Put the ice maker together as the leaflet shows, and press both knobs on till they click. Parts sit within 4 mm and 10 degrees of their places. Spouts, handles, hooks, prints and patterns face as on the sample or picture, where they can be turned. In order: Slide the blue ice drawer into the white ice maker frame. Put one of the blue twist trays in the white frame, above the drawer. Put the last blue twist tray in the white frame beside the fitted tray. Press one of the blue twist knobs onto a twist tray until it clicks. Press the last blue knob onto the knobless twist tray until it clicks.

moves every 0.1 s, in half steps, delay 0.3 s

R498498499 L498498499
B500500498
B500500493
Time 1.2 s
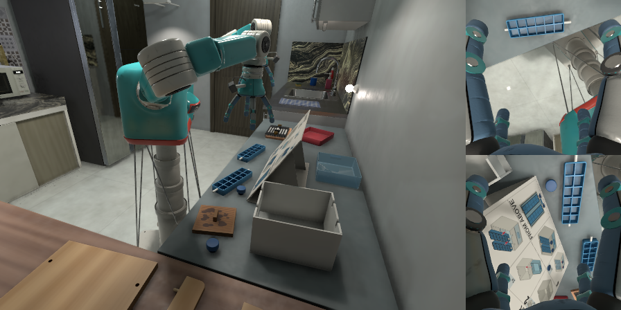C524 R514550429499600500493500600126t500427623i572500623m500572623r428500623e467509375 L528533517501600499507499400126t500573623i573500623m500427623r427500623e498492582

B500500484
B500500475
B500499468
R496496498 B500498463
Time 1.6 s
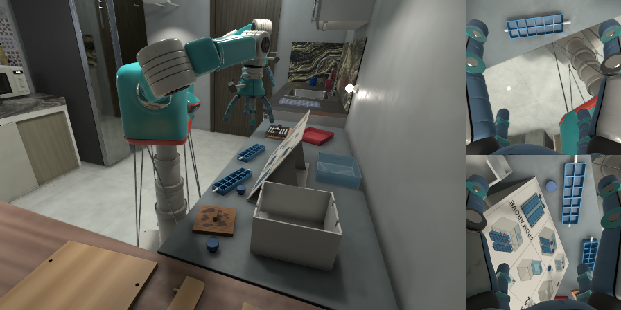C524 R513550428499600500494500600126t500427623i572500623m500572623r428500623e466509375 L528533516500600499506499400126t500573623i573500623m500427623r427500623e498492581

B500497457
L501498498 B500495450
B500494444
R498498499 B500492440
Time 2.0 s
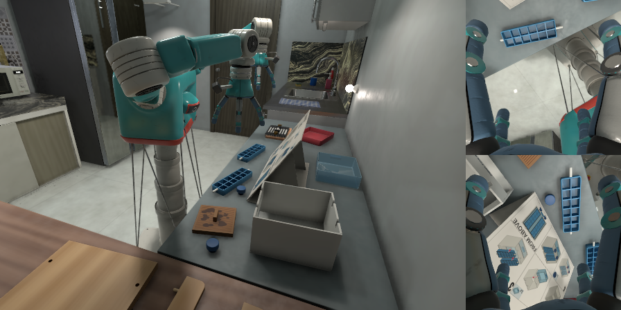C524 R504550421499600500504500600126t500427623i572500623m500572623r428500623e453509373 L527533506501600499496499400126t500573623i573500623m500427623r427500623e504492575

B500490435
B500488432
B500486431
B499483430
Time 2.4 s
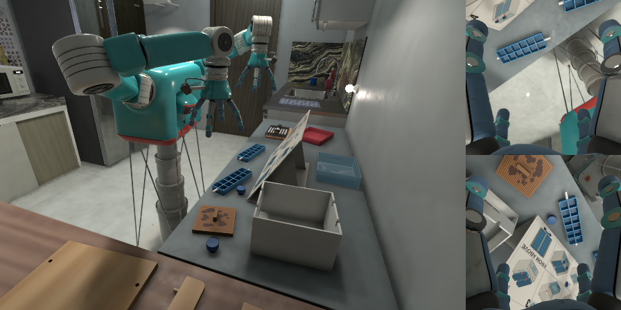C524 R486550409499600500522500598126t500427623i572500623m500572623r428500623e429509372 L525533489500600499478499402126t500573623i573500623m500427623r427500623e513492562

B499480428
R498498499 L500498500 B499478423
B499475422
B500473423
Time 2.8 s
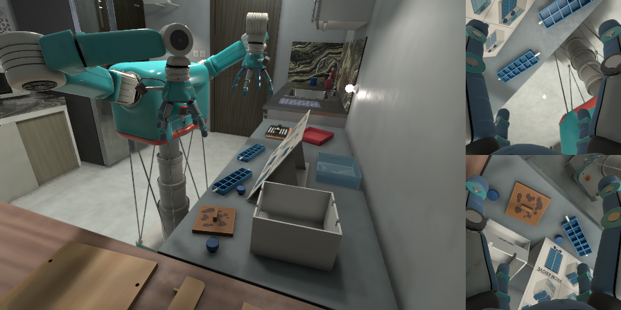C524 R463550400500600500543500590126t500427623i572500623m500572623r428500623e399509376 L518533469500600499457499410126t500573623i573500623m500427623r427500623e523492543

L500498500 B501470418
B503468420
B505465424
B506463435
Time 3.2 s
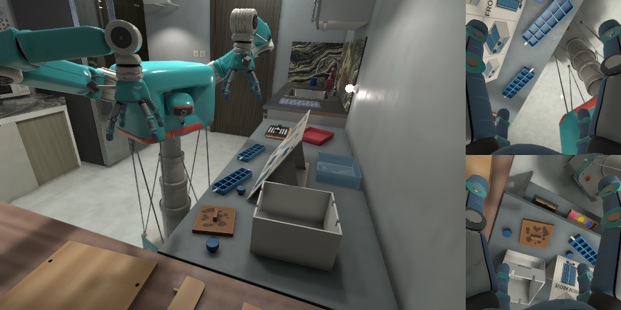C524 R435550396500600500564500577126t500427623i572500623m500572623r428500623e368509388 L505533450500600499437499423126t500573623i573500623m500427623r427500623e528492521

B506460449
B506458451
B505456456
B504454463
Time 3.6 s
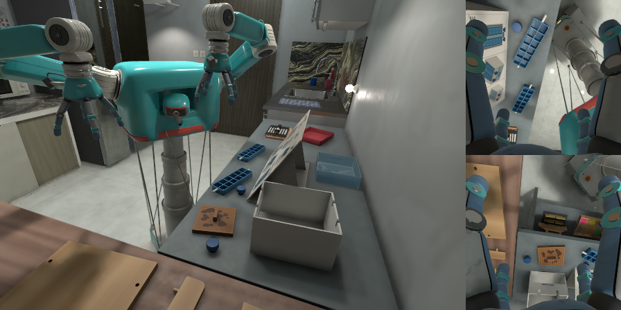C524 R406550398500600501581500558126t500427623i572500623m500572623r428500623e338509409 L488533432500600499419500442126t500573623i573500623m500427623r427500623e527492494

R503498499 B504453466
B504451471
L500498500 B503449481
B502448487
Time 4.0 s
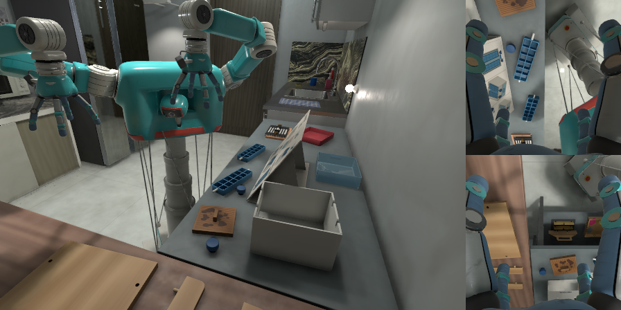C524 R387550404500600500591500542126t500427623i572500623m500572623r428500623e322509427 L473533422500600499409499458126t500573623i573500623m500427623r427500623e524492475

B501447490
B501446493
B500446493
R499498502 B502445503
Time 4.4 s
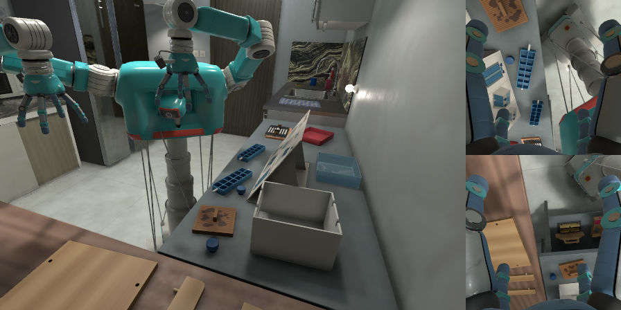C524 R378550407500600501594500533126t500427623i572500623m500572623r428500623e314509438 L466533417500600500406499467126t500573623i573500623m500427623r427500623e521492464

B509445506
L500498500 B521444513
B533445519
R504500491 B544446521
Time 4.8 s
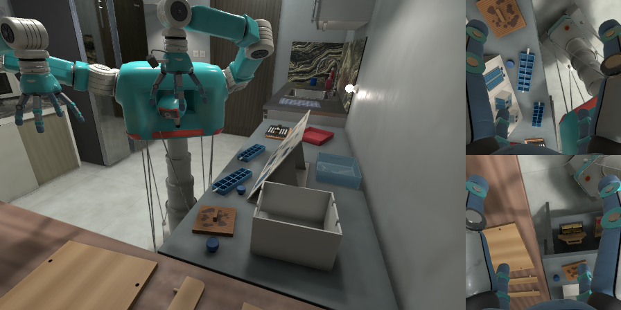C524 R374550409500600500596500529126t500427623i572500623m500572623r428500623e312509442 L463533415500600499404499471126t500573623i573500623m500427623r427500623e519492459

L504500495 B552447521
B557448521
B559449522
B558450522
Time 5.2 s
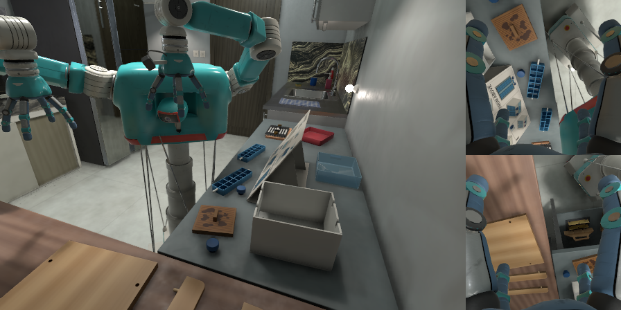C524 R378550392500600500596500528126t500427623i572500623m500572623r428500623e315509430 L467533398500600499404499472126t500573623i573500623m500427623r427500623e522492444

B553451522
B545452522
B536452523
B524452523
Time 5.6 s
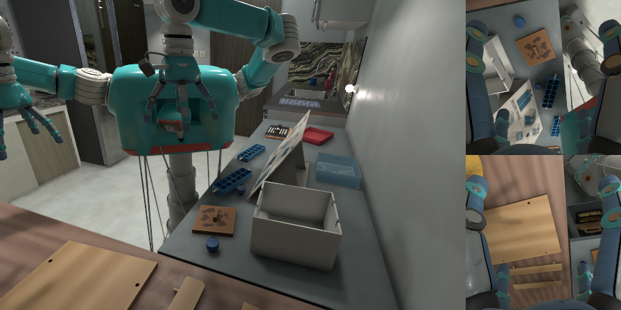C524 R385550367500600501596500528126t500427623i572500623m500572623r428500623e322509406 L474533373499600500404499472126t500573623i573500623m500427623r427500623e530492419

B510452525
B502452533
B499454534
B498456530
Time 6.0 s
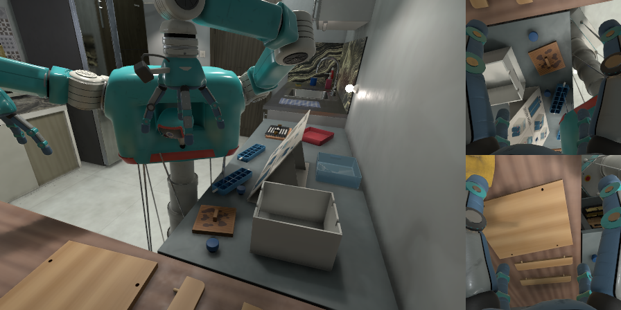C524 R389550354500600501596500528126t500427623i572500623m500572623r428500623e326509391 L477533360499600500404499472126t500573623i573500623m500427623r427500623e534492404

L499500497 B498457544
B498458555
R505496503 B497461554
B497463549
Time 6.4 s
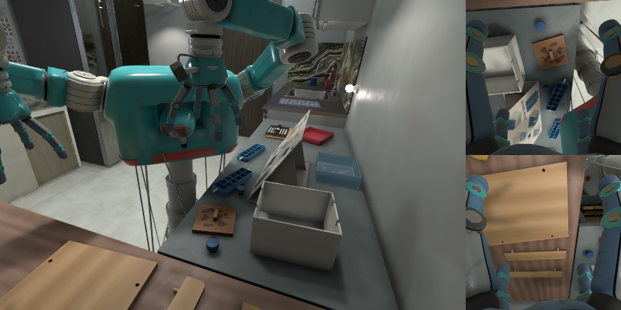C524 R402550348500600500591500541126t500427623i572500623m500572623r428500623e334509376 L489533365500600499409500459126t500573623i573500623m500427623r427500623e539492414

B497466542
B498468535
B499469523
B500471512
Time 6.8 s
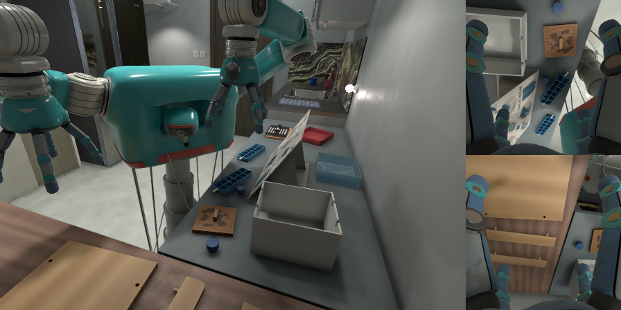C524 R423550342500600500581500558126t500427623i572500623m500572623r428500623e351509355 L505533376500600499419499442126t500573623i573500623m500427623r427500623e544492433

R495498502
hold
L499496502
hold
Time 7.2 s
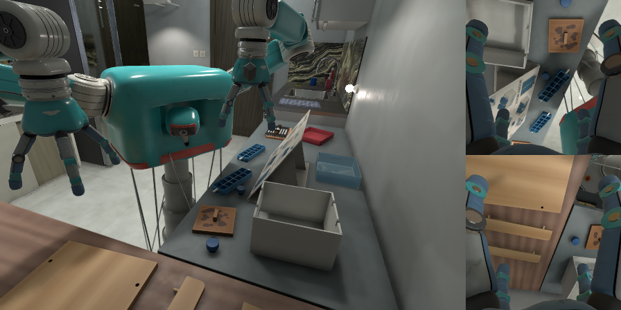C524 R430550340499600501577500563126t500427623i572500623m500572623r428500623e359509348 L509533380500600499423499437126t500573623i573500623m500427623r427500623e545492442

hold
hold
hold
hold
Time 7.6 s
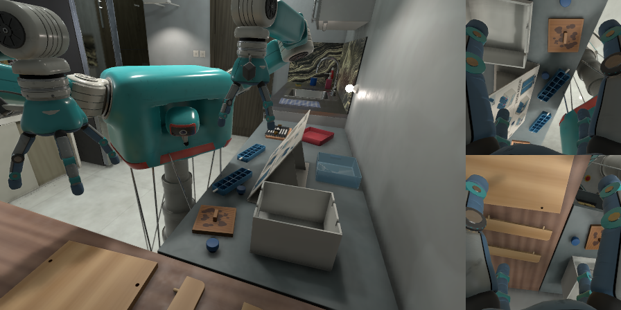C524 R430550341500600500577500563126t500427623i572500623m500572623r428500623e359509348 L509533380500600499423499436126t500573623i573500623m500427623r427500623e544492442

Rt500501500i499500500m500499500r501500500 L503498504t500499500i499500500m500501500r501500500 B500500500
Rt500509500i491500500m500491500r509500500 L519498516500502500500t500491500i491500500m500509500r509500500
Rt500512500i488500500m500488500r512500500 L538500531500504500500t500488500i488500500m500512500r512500500
Rt500511500i489500500m500489500r511500500 L568504543500504500500t500489500i489500500m500511500r511500500
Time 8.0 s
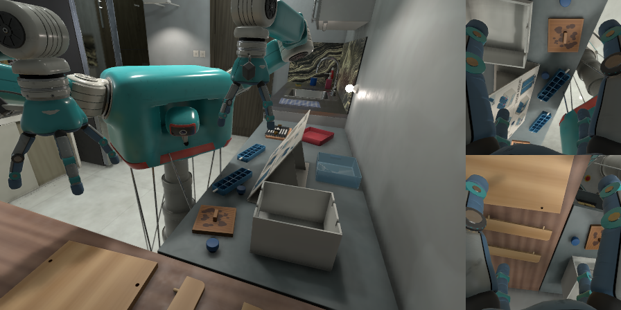C524 R430550341500600500577500563126t500427623i572500623m500572623r428500623e359509348 L509533380500600499423499436126t500573623i573500623m500427623r427500623e544492442

R504498500t500508499i490500499m500490499r510500499 L588510553500506500500t500492500i489500500m500511500r511500500
Rt500506500i489500500m500489500r511500500 L595512560500508500500t500494500i489500500m500511500r511500500
Rt500505500i489500500m500489500r511500500 L595512565500508500500t500495500i489500500m500511500r511500500
Rt500505500i490500500m500490500r510500500 L594516564500506500500t500495500i489500500m500511500r511500500
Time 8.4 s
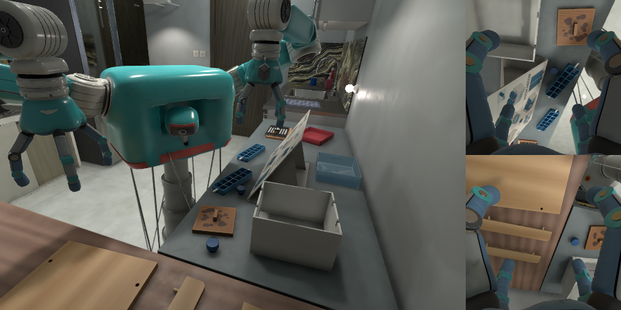C524 R429550341500600500578500563107t500440623i560500624m500560624r440500624e358509349 L520534388500600499421499439107t500560623i560500623m500440623r440500623e552493448

Rt500507500i496500500m500496500r504500500 L593522561502506501500t500494500i489500500m500511500r511500500
Rt500508500i496500500m500496500r504500500 L593526561503508499500t500492500i489500500m500511500r511500500e545520579
Rt500499500i495500500m500495500r505500500 L591526561501508498500t500491500i488500500m500512500r512500500e538518580
Rt500509500i479500497m500479497r521500497 L591526561500506500500t500491500i495500500m500505500r505500500e532522577
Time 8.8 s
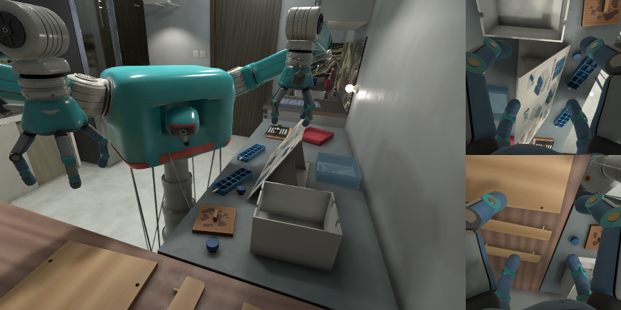C524 R430550341500600500578500563088t500447623i548500623m500548623r452500623e359509349 L542538401500600499418499443088t500554624i548500624m500452624r452500624e568497465

R496498503t500502500i499500500m500499500r501500500 L592528559500506500500t500492500i495500500m500505500r505500500e527524575
Rt500504500i504500500m500504500r496500500 L592532559500506500500t500492500i498500500m500502500r502500500
L592534559500506500500t500493499i486500497m500514497r514500497
L590536558500506500500t500497500i498500500m500502500r502500500
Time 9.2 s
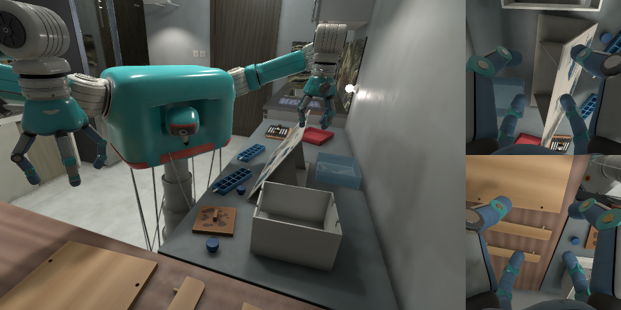C524 R430550341500600500577500563070t500454624i537500623m500537623r463500623e359509348 L562545415500600499415500448067t500543624i537500624m500463624r463500624e577502483

L586538556501508498500t500493499i491500498m500509498r509500498
L574534550501508498500t500498500i504500501m500496501r496500501
L563530541
L545522530500504500500i505500501m500495501r495500501
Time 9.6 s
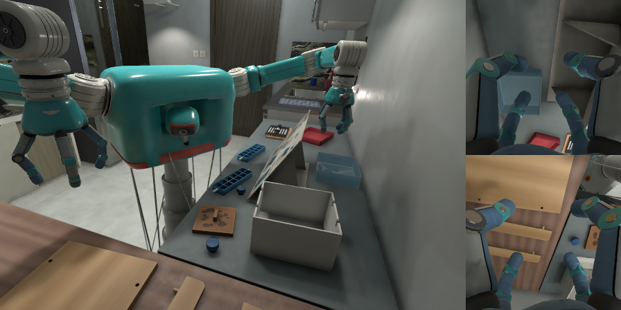C524 R430550341500600500577500563076t500455623i544500623m500544623r456500623e359509348 L583553428500600500412499452053t500536623i530500623m500470623r470500623e581508498

L530514521
L515506511
hold
hold
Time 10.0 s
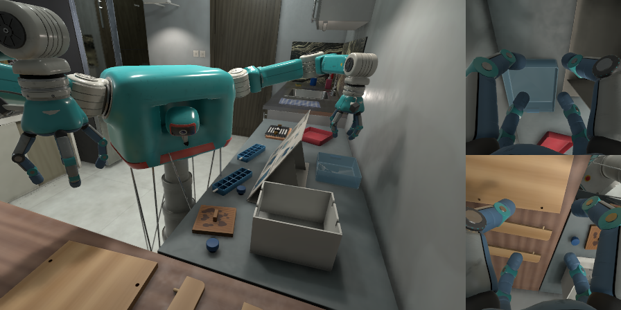C524 R430550341500600500577500563077t500455623i545500623m500545623r455500623e359509348 L595560436500600500410500456053t500534623i533500623m500467623r467500623e581512506

hold
hold
hold
R496494503 L497494501
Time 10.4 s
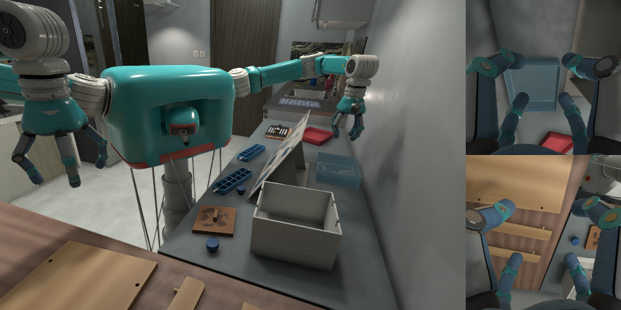C524 R430550341500600500577500563077t500455623i545500623m500545623r455500623e359509348 L597561437500600500410500456054t500534623i533500623m500467623r467500623e581512507

hold
R499496502
hold
hold
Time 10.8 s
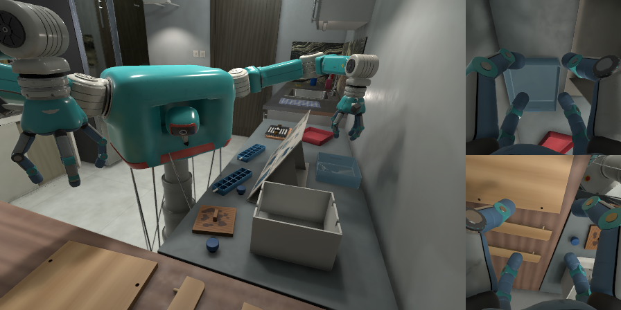C524 R429550341500600500577500563077t500455623i545500623m500545623r455500623e359509349 L596560437500600500410500456054t500534623i533500623m500467623r467500623e581512507

Rt500504500i496500500m500496500r504500500 L508508517
Rt500512500i488500500m500488500r512500500 L516518536
Rt500512500i488500500m500488500r512500500 L526530557
Rt500513500i488500500m500488500r512500500 L533538571e489502557
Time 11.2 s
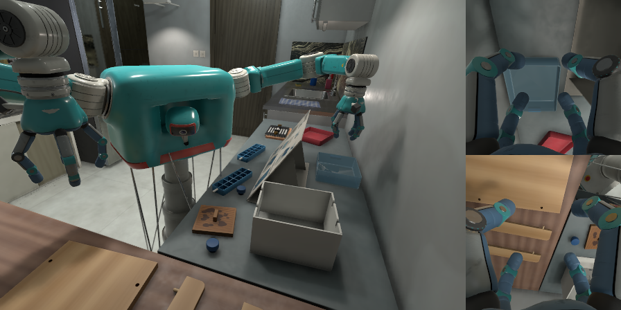C524 R429550341500600500577500563076t500455623i545500623m500545623r455500623e359509349 L597560437500600500410500456054t500534623i533500623m500467623r467500623e581512507

Rt500512500i488500500m500488500r512500500 L538544580
Rt500505499i494500499m500494499r506500499 L538546584
Rt500514495i480500493m500480493r520500493 L540546585
Rt500502500i497500500m500497500r503500500 L542546584
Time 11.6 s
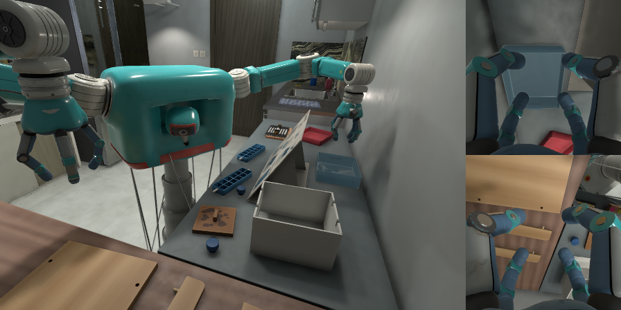C524 R429550341500600500577500563050t500469624i532500623m500532623r468500623e359509348 L603568450500600500410500456054t500534623i533500623m500467623r467500623e580513517

Rt500510496i487500495m500487495r513500495 L542546584
Rt500496502i505500503m500505503r495500503 L540548585
L540548585
L540546583
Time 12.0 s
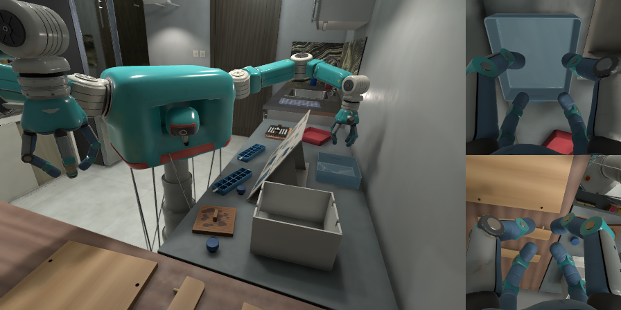C524 R429550341500600500577500563028t500479622i520500621m500520621r480500621e359509348 L612579469500600500410500456054t500534623i533500623m500467623r467500623e576514529

L539546581499500502500
L537544577
L532538568
L527530555
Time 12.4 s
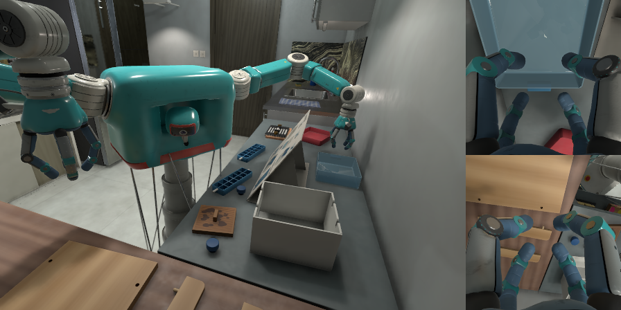C524 R429550341500600500577500563034t500476623i523500623m500523623r477500623e359509348 L621590488500600500410500456054t500534623i533500623m500467623r467500623e573515536

L519522540
L511514527
L507506514
L502500505
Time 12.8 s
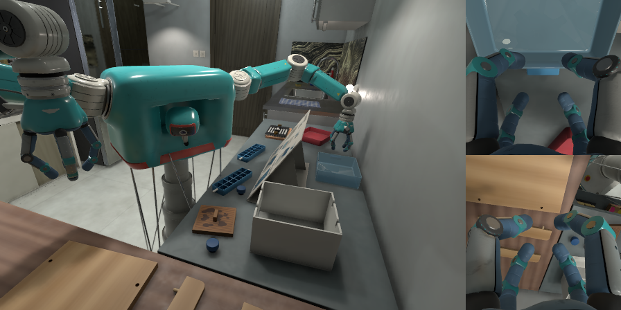C524 R429550341500600500577500563034t500476623i524500623m500524623r476500623e359509348 L628598502499600500410499456054t500534623i533500623m500467623r467500623e572517538

hold
hold
L498516499
L497536501501502498500
L499542502
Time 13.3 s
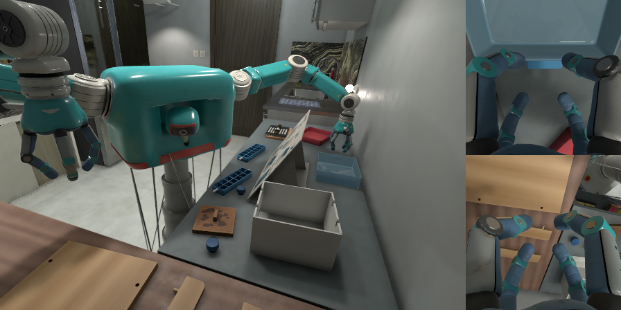C524 R429550341500600500577500563034t500476623i524500623m500524623r476500623e359509349 L629600504500600500410500456054t500534623i533500623m500467623r467500623e573518538

L500538500
L498532499e509508486
L497526501
L500512500
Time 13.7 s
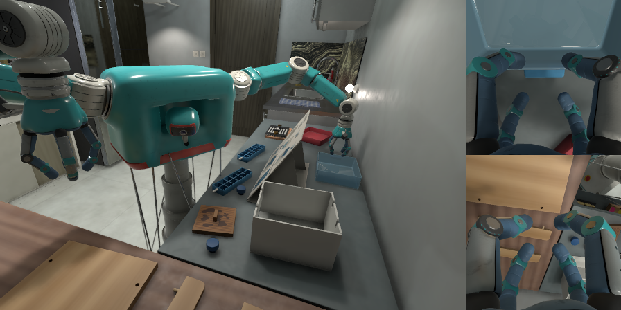C524 R430550341500600500577500563034t500476623i524500623m500524623r476500623e359509348 L629607504500600500410500457054t500534623i533500623m500467623r467500623e574520537

hold
L499498502
Lt500496500i495500500m500505500r505500500
Lt500488500i488500500m500512500r512500500
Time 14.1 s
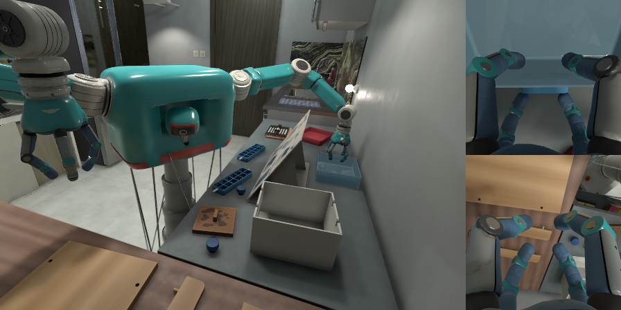C524 R429550341500600500577500563034t500476623i524500623m500524623r476500623e359509348 L629613504500600500410500457054t500534623i533500623m500467623r467500623e575522535

Lt500488500i488500500m500512500r512500500
Lt500488500i487500500m500513500r513500500
Lt500495498i492500497m500508497r508500497
Lt500487493i480500489m500521489r520500489
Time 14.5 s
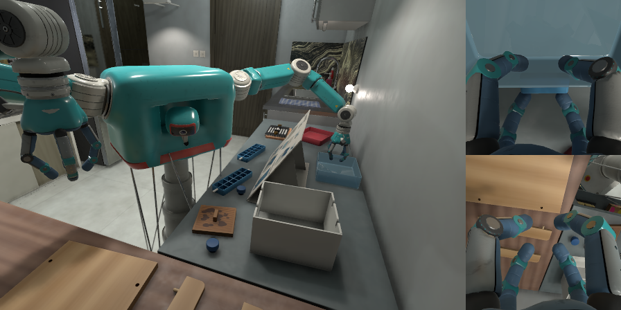C524 R429550341500600500577500563034t500476623i524500623m500524623r476500623e359509348 L629613504500600500410500457040t500527623i527500624m500473624r473500624e575522535

Lt500479487i469500479m500532479r531500479
Lt500477486i467500477m500533477r533500477
L500494500t500477486i467500477
L500484500i466500477m500533477r533500478
L500470500t500477486i466500476r533500477
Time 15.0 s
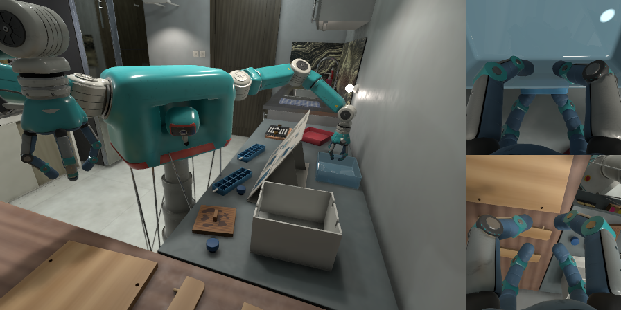C524 R430550341500600500577500563034t500476623i524500623m500524623r476500623e359509348 L629613504500600500410500457030t500522622i522500623m500478623r478500622e575522535

L500462500i465500476m500534477
L498460499t500476485i465500475m500534477r534500477
L497464501
L499472502
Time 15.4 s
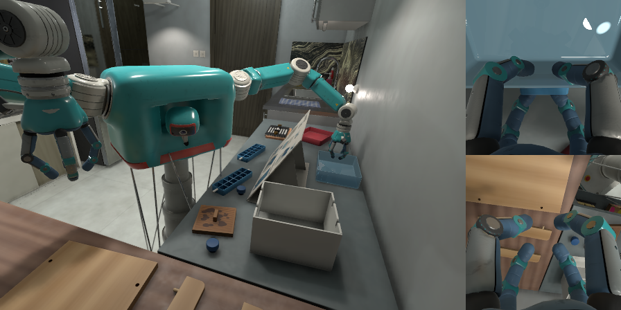C524 R430550341500600500577500563034t500476623i524500623m500524623r476500623e359509348 L629610504500600501410501457029t500521622i522500622m500479622r479500622e575521536

hold
L500494500497500501500
hold
hold
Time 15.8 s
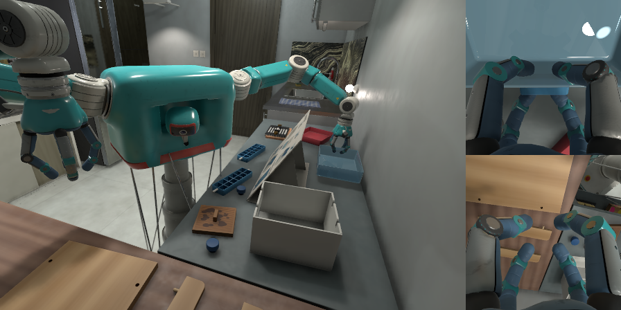C524 R429550341500600500577500563034t500476623i524500623m500524623r476500623e359509348 L629603504501600501410501457029t500521622i522500622m500479622r479500622e573518538

L496474498
L494446495
L492418494
L490400493
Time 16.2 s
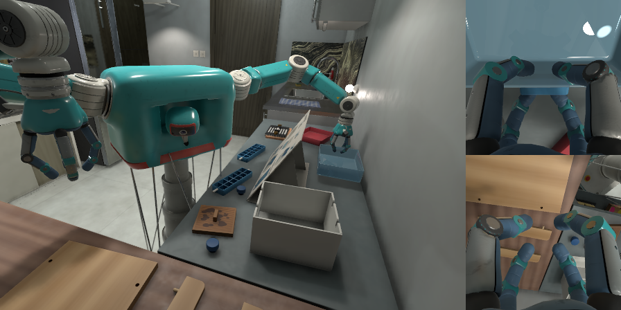C524 R430550341500600500577500563034t500476623i524500623m500524623r476500623e359509348 L629603504500600500410500457029t500521622i522500622m500479622r479500622e573518538

L489388490
L487386490
L487384490
L487384490
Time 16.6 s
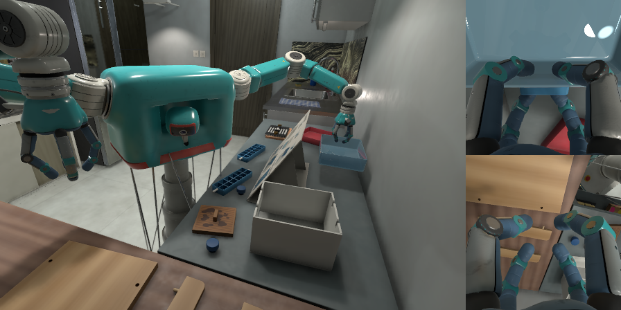C524 R429550341500600500577500563034t500476623i524500623m500524623r476500623e359509348 L628587503500600500410500457029t500521622i522500622m500479622r479500622e570513541

L481388484
L469394477500498500500
L453406464500496500500
L437422455500494500500i465501474r533501478
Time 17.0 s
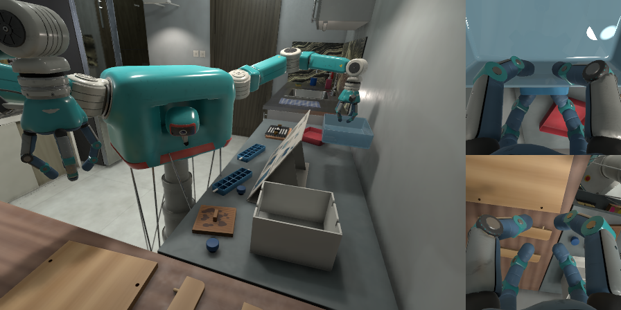C524 R429550341500600500577500563034t500476623i524500623m500524623r476500623e359509348 L625562500500600500410500457029t500521622i522500622m500479622r479500622e567509543

L422444445499492502500
L414464439499490502500
L409478435497490501500
L407486434497490501500
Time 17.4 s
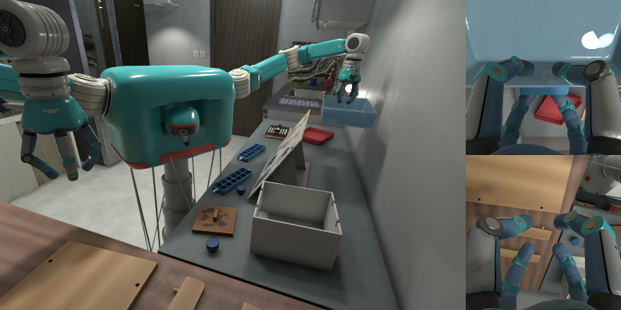C524 R429550341500600500577500563034t500476623i524500623m500524623r476500623e359509348 L615542493501600500411501454029t500521622i522500622m500479622r479500622e566507543

L406490436499488502500
L408490437499488502500e517492468
L408488437498490499500e519490460
L406488436498490499500e523492451
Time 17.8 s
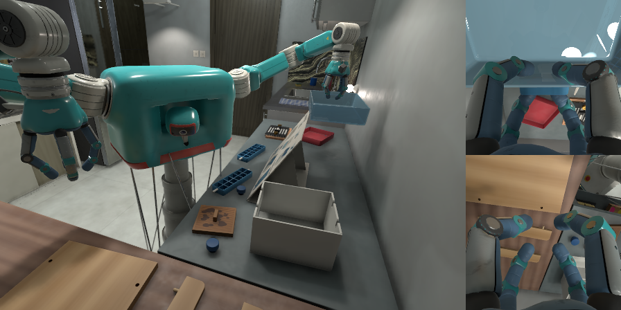C524 R429550341500600500577500563034t500476623i524500623m500524623r476500623e359509348 L595536478501600500415500448029t500521622i522500622m500479622r479500622e567506541

L408490437499488502500e525490439
L409488435499488502500i464501474m501533477r533501478e524486430
L408488437497488501500i464501474m501533477r533501478e521486422
R500500500500498500500 L406490436497488501500i464501474m501533477r533501478e516482415
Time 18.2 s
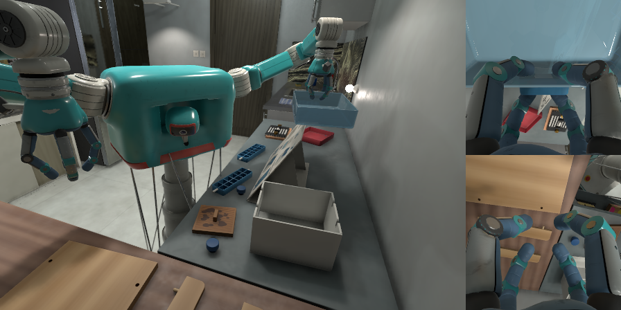C524 R429550341500600500577500563034t500476623i524500623m500524623r476500623e359509348 L575535464501600501419501441029t500521622i522500622m500479622r479500622e572505532

R517504497498492499500 L406494438499486502500i464501473m501533477r533501478e508476409
R540510490496484498500 L405496440499484502500i464501473m501533477r533501478
R564518482497474496500 L406500442497480501500i464501473m501533477r533501478
R582526477495466496500 L405506444498476499500i464501474m501533478r533502479
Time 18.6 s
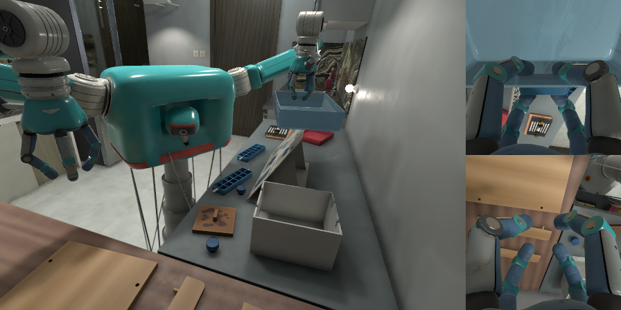C524 R430550341499600500577500564034t500476623i524500623m500524623r476500623e359509348 L554533449500600500425501434029t500521622i522500622m500479622r479500622e577501514

R593530475494460495500 L404512446500474500500i464501474m501533478r533502479
R598532475493458497500 L400514449499472502500i464502473m501533477r533502478e466472404
R601532474493458497500 L401520453499466502500i464502473m501533477r533502478e459472410
R601530474494458495500 L401524456499464502500i464502473m501533477r533502478e451476411
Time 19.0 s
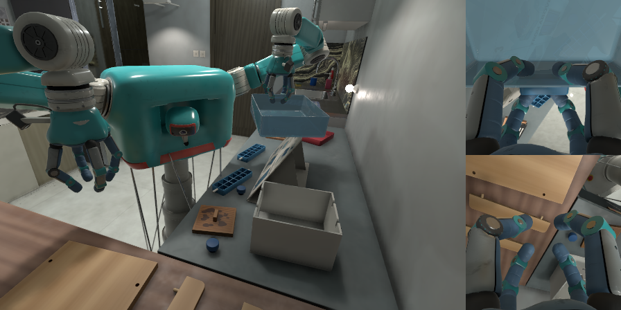C524 R443554337502600498564500577034t500476623i524500623m500524623r476500623e370513341 L533534436500600501435501424029t500521622i522500622m500479622r479500622e575496492

R599530474494456495500 L402530458499460502500t500475484i464502473m501533477r533502478e445482414
R599530474492456494500 L402534460499458502500i464502474m501533478r533502479e441486419
R599530478492458494500 L402536465501456503500i464502474m501533478r533502479e433486422
R600530485492458494500 L402536465501456503500i464502473m501533477r533502478
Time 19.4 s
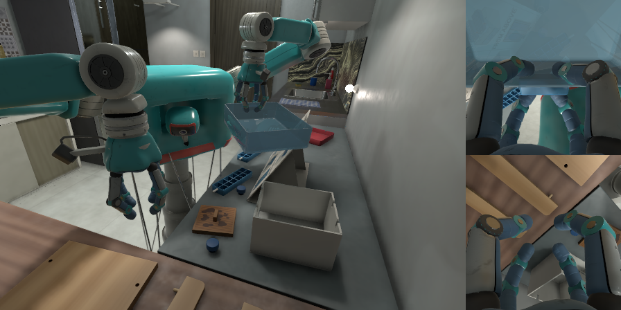C524 R465562331506600495536503593034t500476623i524500623m500524623r476500623e390519335 L511539424499600502455501411029t500521622i522500622m500479622r479500622e566490470

R599532500494458495500 L403540466499456502500i464502473m501533477r533502478
R598534517494458495500 L407548467499456502500i464502473m501533477r533502478
R589532536494462495500 L415560469500456500500i464502474m502533478r533502479
R579528553494466495500 L424570473500458500500i464502474m502533478r533502479
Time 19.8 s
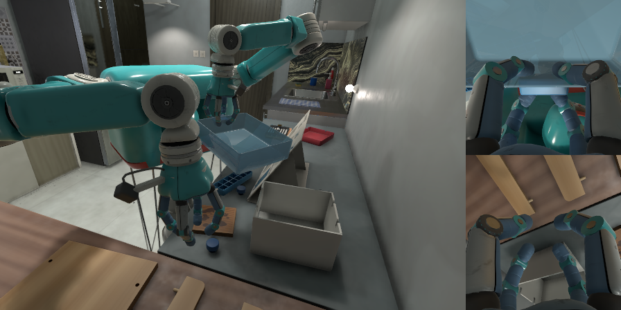C524 R488569326512599493503507600034t500476623i524500623m500524623r476500623e410524335 L490548415497600503487502401029t500521622i522500622m500479622r479500622e552487452

R568524567495472496500 L440580478499462502500i464502474m502533478r533502479
R558522578495476496500 L455588483499466502500i464502473m502533478r533502479
R550520586495480496500 L472594489500472500500i464502473m502533478r533502479
R542518588497482496500 L483594494498476499500i464502473m502533478r533502479e477560465
